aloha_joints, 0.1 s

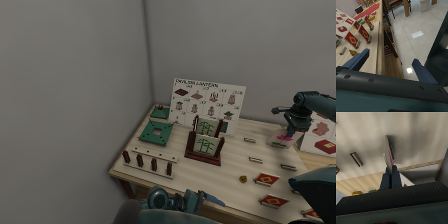R joints 64 75 -75 45 81 -78 -87, 362 -728 118, -10 -18 -98, 85 -52 0, 4. L joints 13 7 -66 97 73 -58 77, 163 -195 58, -44 -81 -39, -60 58 -55, 110. Torso joints 430. Base. Camera 113 -22 591, 76 -20 -62, -26 -97 0
[0.231, 0.119, -1.144, 1.695, 1.277, -1.018, 1.346, 1.00, 1.112, 1.301, -1.316, 0.778, 1.411, -1.356, -1.523, 0.03, 0.430, 0.000, 0.000, 0.000]

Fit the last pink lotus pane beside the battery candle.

[0.231, 0.120, -1.144, 1.696, 1.277, -1.018, 1.346, 1.00, 1.127, 1.319, -1.311, 0.811, 1.400, -1.374, -1.528, 0.00, 0.430, 0.000, 0.000, 0.000]
